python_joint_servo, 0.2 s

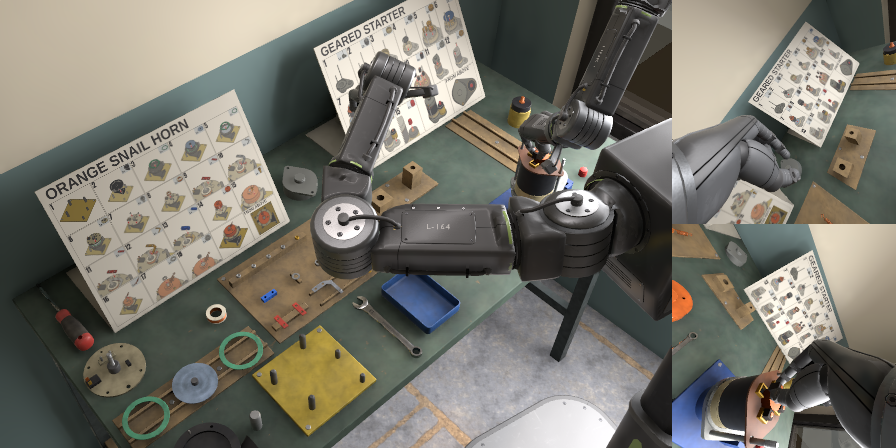R joints 127 1 -128 133 65 -75 117, 387 -36 193, 11 -35 -93, 98 18 5, 0, tips 13 30 105, 13 48 106, 6 38 53, -8 34 48, -18 34 43. L joints 80 63 -69 113 69 -71 35, 533 240 272, 0 0 -100, -97 26 0, 8, tips 13 -25 105, 13 -54 105, 6 -37 62, -8 -33 56, -18 -33 50. Torso joints 767. Base. Camera -352 811 1164, 59 -32 -74, -49 -87 -1
right.servo_j([2.218, 0.013, -2.231, 2.324, 1.137, -1.301, 2.050])
right.gripper.move(0.000)
right.move_thumb(0.013, 0.030, 0.105)
right.move_index(0.013, 0.048, 0.106)
right.move_middle(0.006, 0.038, 0.053)
right.move_ring(-0.008, 0.034, 0.048)
right.move_little(-0.018, 0.034, 0.043)
left.servo_j([1.389, 1.107, -1.209, 1.980, 1.205, -1.245, 0.617])
left.gripper.move(0.008)
left.move_thumb(0.013, -0.025, 0.105)
left.move_index(0.013, -0.054, 0.105)
left.move_middle(0.006, -0.037, 0.062)
left.move_ring(-0.008, -0.033, 0.056)
left.move_little(-0.018, -0.033, 0.050)
torso.move(0.767)
base.move(0.000, 0.000, 0.000)

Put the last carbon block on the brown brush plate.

right.servo_j([2.213, 0.010, -2.235, 2.323, 1.130, -1.302, 2.056])
right.move_thumb(0.014, 0.042, 0.101)
right.move_index(0.015, 0.036, 0.102)
right.move_middle(0.006, 0.038, 0.052)
left.gripper.move(0.007)
left.move_index(0.012, -0.054, 0.105)
left.move_little(-0.018, -0.033, 0.049)
